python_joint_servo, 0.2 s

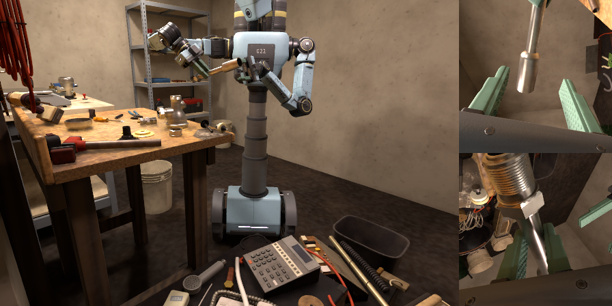R joints 91 66 -88 100 130 -69 -29, 445 -236 1122, 2 71 -70, -83 41 39, 20. L joints 21 1 -59 127 150 60 107, 397 -109 1138, 86 -50 0, 17 29 -94, 60. Torso joints 346. Camera 1536 -90 1154, -95 -4 -32, -5 100 1
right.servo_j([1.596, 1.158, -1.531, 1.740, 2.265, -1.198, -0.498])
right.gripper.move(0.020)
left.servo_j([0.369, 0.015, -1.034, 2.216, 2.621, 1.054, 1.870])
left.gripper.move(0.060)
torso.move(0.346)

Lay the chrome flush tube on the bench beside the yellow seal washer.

right.servo_j([1.677, 1.196, -1.581, 1.676, 2.204, -1.269, -0.420])
right.gripper.move(0.000)
left.servo_j([0.327, 0.068, -1.063, 2.321, 2.595, 1.095, 1.864])
